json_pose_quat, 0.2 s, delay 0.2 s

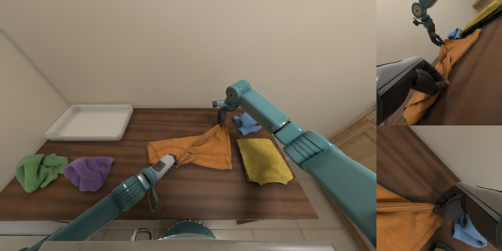R 583 -173 864, -37 0 -93, 93 0 -37, 0, tips 17 44 122, 22 57 125, 4 53 124. L 384 65 816, 36 -22 -91, -76 49 -42, 0, tips 19 -45 122, 21 -56 126, 6 -51 124. Base. Head 0 49. Camera 149 0 1354, 66 0 -75, 0 -100 0
{"right": {"position": [0.583, -0.173, 0.864], "rotation": [0.134, -0.694, -0.695, 0.133], "gripper": 0.000, "thumb": [0.017, 0.044, 0.122], "index": [0.022, 0.057, 0.125], "middle": [0.004, 0.053, 0.124]}, "left": {"position": [0.384, 0.065, 0.816], "rotation": [0.106, -0.467, 0.858, -0.188], "gripper": 0.000, "thumb": [0.019, -0.045, 0.122], "index": [0.021, -0.056, 0.126], "middle": [0.006, -0.051, 0.124]}, "base": [0.000, 0.000, 0.000], "head": [-0.001, 0.849]}

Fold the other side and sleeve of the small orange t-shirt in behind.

{"right": {"thumb": [0.020, 0.074, 0.105], "index": [0.019, 0.033, 0.113], "middle": [0.005, 0.043, 0.119]}, "left": {"position": [0.385, 0.065, 0.821], "rotation": [0.106, -0.467, 0.858, -0.187], "thumb": [0.021, -0.074, 0.105], "index": [0.019, -0.030, 0.113], "middle": [0.005, -0.042, 0.119]}, "head": [0.001, 0.850]}
